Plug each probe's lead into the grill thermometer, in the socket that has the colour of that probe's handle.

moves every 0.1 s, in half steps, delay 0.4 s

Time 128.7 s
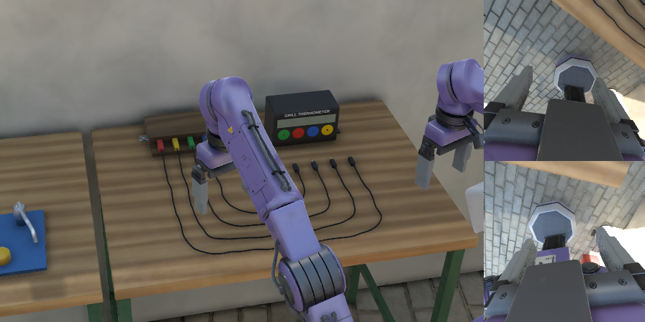C536 R607742571500600500582500558094e681725557 L500739544500600500582500557094e536726481

hold
B504500500
B513500501
B527500503
B540500505
B551500506
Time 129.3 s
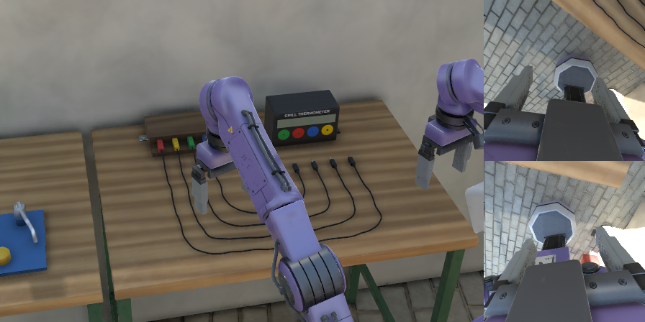C536 R607742571500600500582500558094e680725557 L500739545500600500582500557094e536726482

B559500507
B565501508
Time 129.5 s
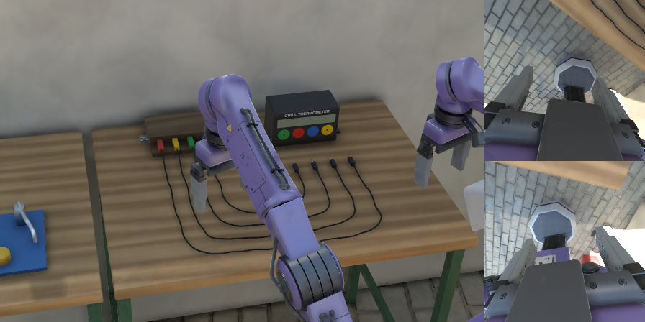C536 R605741574499600500581500558094e677725561 L498738547500600501582500558094e533726485

B567501508
B565500506
